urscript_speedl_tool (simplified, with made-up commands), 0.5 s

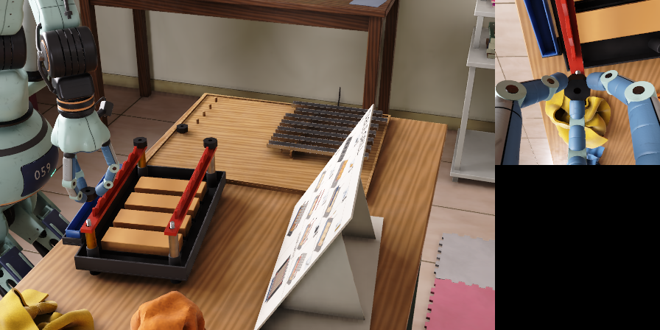R -282 634 1062, 0 100 1, 65 0 -76, 24, tips 0 -20 146, 17 10 146, -18 10 147. Base. Camera 1585, 0 48 87, 100 1 0

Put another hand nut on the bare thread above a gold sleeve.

speedl(in_tool([-0.013, 0.011, 0.022, 0.00, 0.00, -0.04]), a=5)
rq_move(239)
set_thumb([0.000, 0.000, 0.000])
set_index([0.000, 0.000, 0.000])
set_middle([0.000, 0.000, 0.000])
set_base([0.000, 0.000, 0.000])
